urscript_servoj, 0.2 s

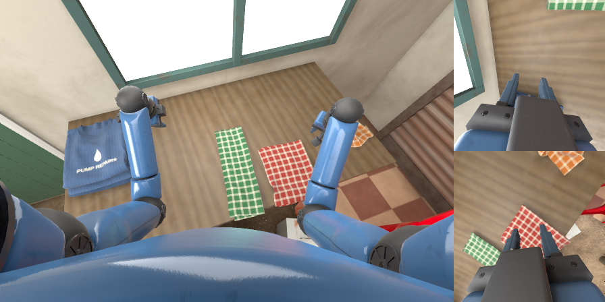R joints 14 13 112 -2 -106 15, 540 -342 1029, 32 -11 -94, -49 -87 -6, 43. L joints 9 13 117 4 -106 -87, 556 275 1060, 41 0 -91, -90 -18 -41, 44. Torso joints 767. Base. Camera 97 0 1674, 47 2 -88, 4 -100 0
servoj([0.2496, 0.2325, 1.9578, -0.0350, -1.8464, 0.2618]) # right
rq_move(138) # right
servoj([0.1585, 0.2349, 2.0362, 0.0698, -1.8466, -1.5175]) # left
rq_move(137) # left
set_torso([0.767])
set_base([0.000, 0.000, 0.0000])

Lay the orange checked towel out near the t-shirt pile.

servoj([0.2508, 0.2274, 1.9695, -0.0338, -1.8496, 0.2610]) # right
servoj([0.1602, 0.2301, 2.0470, 0.0706, -1.8502, -1.5184]) # left
set_base([0.013, -0.008, 0.0473])
